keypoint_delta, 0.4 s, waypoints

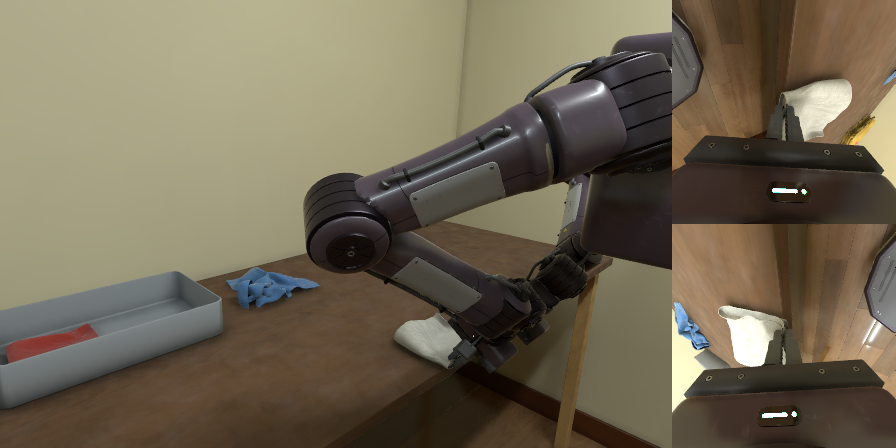R 314 454 821, -54 80 27, 56 57 -60, 4. L 242 452 753, -23 80 56, -56 -58 59, 4. Base. Camera 1271, 0 25 97, 100 -2 0

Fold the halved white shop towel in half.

R500478501503504496498499501 L499480500504503496499497501 B500500500
